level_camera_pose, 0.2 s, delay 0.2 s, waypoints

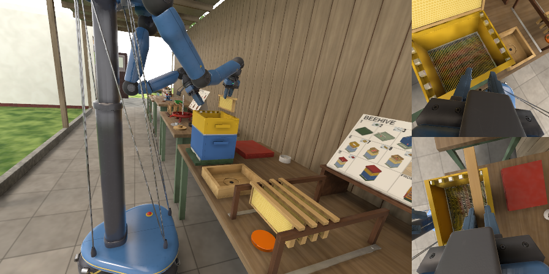R 151 98 1297, -13 91 38, 94 0 33, 19. L -19 150 1236, 61 76 -20, -30 -1 -95, 36. Base. Camera 1227, 3 29 96, 100 -9 0
R538524574487591538594500533019 L495537559561576480470499405036 B500500500

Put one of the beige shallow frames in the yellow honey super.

R537532574487591539595500532000
